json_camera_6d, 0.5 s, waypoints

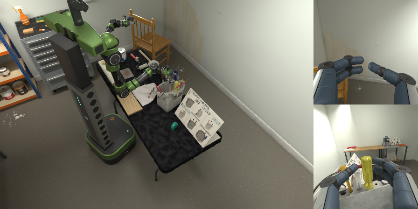R 150 -195 1732, 49 67 -55, -87 38 -31, 35, tips 0 -27 145, 12 25 146, -12 26 146. L -231 -912 2246, 81 -47 34, 59 63 -51, 9, tips 0 14 129, 12 -12 130, -12 -13 131. Base. Camera 1565, -1 -64 -77
{"right": {"position": [0.150, -0.195, 1.732], "rotation": [0.003, -0.636, -0.771, -0.871, 0.377, -0.314], "gripper": 0.035, "thumb": [0.000, -0.027, 0.145], "index": [0.012, 0.025, 0.146], "middle": [-0.012, 0.026, 0.146]}, "left": {"position": [-0.231, -0.912, 2.246], "rotation": [-0.024, -0.615, -0.788, 0.585, 0.631, -0.510], "gripper": 0.009, "thumb": [0.000, 0.014, 0.129], "index": [0.012, -0.012, 0.130], "middle": [-0.012, -0.013, 0.131]}, "base": [0.000, 0.000, 0.000]}

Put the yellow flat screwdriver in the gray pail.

{"right": {"position": [0.107, -0.268, 1.732], "rotation": [0.121, -0.666, -0.736, -0.868, 0.289, -0.404], "gripper": 0.035, "thumb": [0.000, -0.027, 0.145], "index": [0.012, 0.025, 0.146], "middle": [-0.012, 0.026, 0.146]}, "left": {"position": [-0.231, -0.912, 2.246], "rotation": [-0.024, -0.615, -0.788, 0.585, 0.630, -0.510], "gripper": 0.009, "thumb": [0.000, 0.014, 0.129], "index": [0.012, -0.013, 0.130], "middle": [-0.012, -0.012, 0.131]}, "base": [0.000, 0.000, 0.000]}
